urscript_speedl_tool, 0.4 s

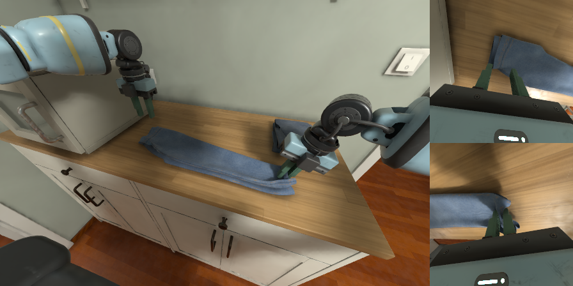R 199 330 264, -25 97 8, 90 26 -35, 9. L -254 246 479, -1 100 0, 95 1 -30, 39. Base. Camera 1245, 0 63 78, 100 0 0

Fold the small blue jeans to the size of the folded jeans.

speedl(in_tool([-0.001, 0.092, -0.025, 0.05, 0.01, 0.00]), a=5) # right
rq_move(238) # right
speedl(in_tool([0.000, 0.000, 0.000, 0.00, 0.00, 0.00]), a=5) # left
rq_move(165) # left
set_base([0.000, 0.000, 0.000])
